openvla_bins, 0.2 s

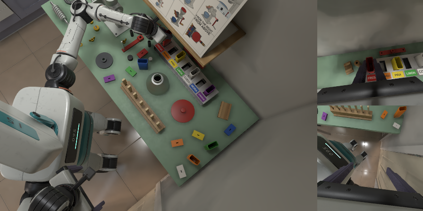R -232 272 691, 0 23 97, 59 78 -18, 128. L 46 -359 1044, 46 -15 87, 61 77 -19, 25. Camera 1063, 0 -23 -97

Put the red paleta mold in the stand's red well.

128 128 128 128 128 128 255 128 129 130 128 128 128 41
